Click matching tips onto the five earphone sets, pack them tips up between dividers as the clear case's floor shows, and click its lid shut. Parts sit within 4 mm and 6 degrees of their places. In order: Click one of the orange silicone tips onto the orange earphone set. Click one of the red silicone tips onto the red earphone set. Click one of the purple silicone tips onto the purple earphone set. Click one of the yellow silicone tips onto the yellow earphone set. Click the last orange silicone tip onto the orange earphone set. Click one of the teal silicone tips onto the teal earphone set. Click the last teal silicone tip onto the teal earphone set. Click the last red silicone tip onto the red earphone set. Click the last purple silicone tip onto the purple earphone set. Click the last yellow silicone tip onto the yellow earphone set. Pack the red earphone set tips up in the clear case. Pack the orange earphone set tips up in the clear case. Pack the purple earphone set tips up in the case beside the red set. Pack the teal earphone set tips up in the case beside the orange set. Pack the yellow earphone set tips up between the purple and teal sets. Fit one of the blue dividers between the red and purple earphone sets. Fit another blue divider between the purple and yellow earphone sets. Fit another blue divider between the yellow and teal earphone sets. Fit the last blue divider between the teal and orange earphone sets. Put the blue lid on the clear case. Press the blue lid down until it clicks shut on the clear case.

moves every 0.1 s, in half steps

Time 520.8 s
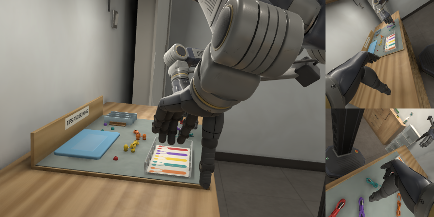C512 R526563501500600500535500406070t515490624i516605624m505544578r490540566l479539560e573515572 L515543363494598519529520407096t515512623i521394624m504394625r487393622l472396602e516469394

Rm501499494
hold
R494500499500506500500t500508501i499492501m500500498
R477500499500514500500t500515501i499488502
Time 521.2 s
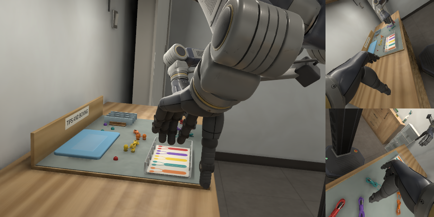C512 R525564501500600500532500405064t515492624i515601625m506543574r490540566l479539560e573515572 L515543363494598519529520407096t515512623i521394624m504394625r487393622l472396602e516469394

R465500500500522500500t500515499i499488501
R457502499498528502500t500512494i500487492
R452504498498530502500t500511488i500488489e488502494
R451504499498530500500t501511484i501488483e485498495
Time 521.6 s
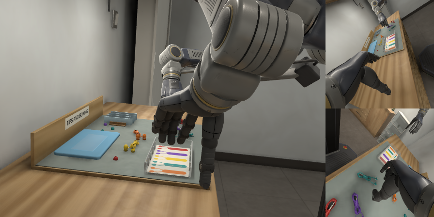C512 R515564500499600500511500401037t515511616i515583616m506543574r490540566l479539560e571516571 L515543363494598519529520407096t515512623i521394624m504394625r487393622l472396602e516469394

R451504499500530500500t501511488i501490489
R451504499500530502500t502512493i502490494
R451504499498532502500t501510498i502490499
R451506499498532502500t501511499i501488499
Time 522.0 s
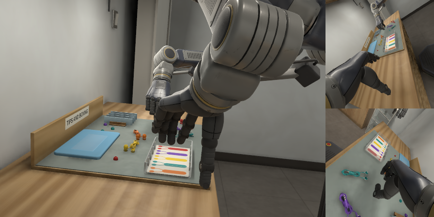C512 R503566500499600499488499401017t517524607i517570608m506543574r490540566l479539560e568516569 L515543363494598519529520407096t515512623i521394624m504394625r487393622l472396602e516469394

R452504498498530502500i500495500e484500491
R451504499498530502500i500495500e484494493
R451504499498530502500t500498500
R452506498500530500500t500498500
